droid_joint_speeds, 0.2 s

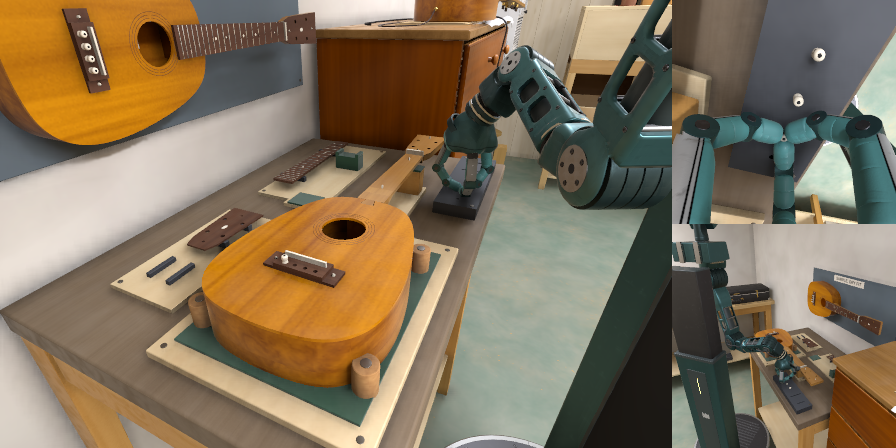R joints 107 11 100 31 -85 132, 14 -398 15, 0 0 -100, -58 82 0, 4, tips 0 -10 136, 9 5 136, -9 5 136. Torso joints 745. Base. Camera 457 192 343, -25 -83 -50, -95 30 -2

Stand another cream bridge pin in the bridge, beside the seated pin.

[0.00, 0.03, 0.13, -0.01, -0.14, 0.08, 1.00, 0.000, 0.000, 0.000, 0.000, 0.000, 0.000, 0.000, 0.000, 0.000, 0.000, 0.000, 0.000, 0.00]
